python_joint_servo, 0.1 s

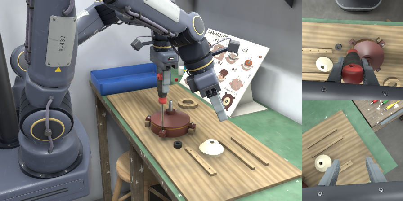R joints 8 9 10 113 130 -45 59, 465 -303 224, 38 -21 -90, -50 -87 0, 52. L joints -1 63 70 86 115 -94 -106, 429 -55 206, 1 0 -100, 7 100 0, 33. Torso joints 512. Base. Camera 9 -875 568, 38 83 -41, 91 -42 0
right.servo_j([0.134, 0.158, 0.167, 1.966, 2.270, -0.783, 1.038])
right.gripper.move(0.052)
left.servo_j([-0.015, 1.096, 1.217, 1.498, 2.007, -1.635, -1.854])
left.gripper.move(0.033)
torso.move(0.512)
base.move(0.000, 0.000, 0.000)

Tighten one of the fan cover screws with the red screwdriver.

right.servo_j([0.134, 0.158, 0.167, 1.964, 2.270, -0.785, 1.038])
left.servo_j([-0.006, 1.105, 1.225, 1.501, 2.004, -1.632, -1.903])
left.gripper.move(0.001)
